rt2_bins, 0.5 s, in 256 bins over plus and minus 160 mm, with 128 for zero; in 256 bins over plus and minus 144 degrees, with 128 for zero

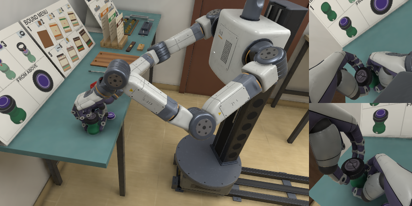R 710 206 14, 15 72 -67, 98 -20 0, 25, tips 15 20 124, 14 73 125, 6 45 63, -10 43 56, -22 41 51. L 712 210 71, -1 0 -100, -97 24 1, 45, tips 15 -16 124, 24 -77 125, 6 -76 125, -10 -40 62, -21 -39 56. Base. Camera 649 791 599, -21 -75 -63, -97 22 7

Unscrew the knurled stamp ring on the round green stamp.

0 128 128 128 128 128 128 230 128 128 128 128 128 128 128 128 128 128 128 128 128 128 128 128 129 128 128 128 184 174 129 129 128 128 129 128 128 128 128 128 128 126 128 128 126 128 128 128
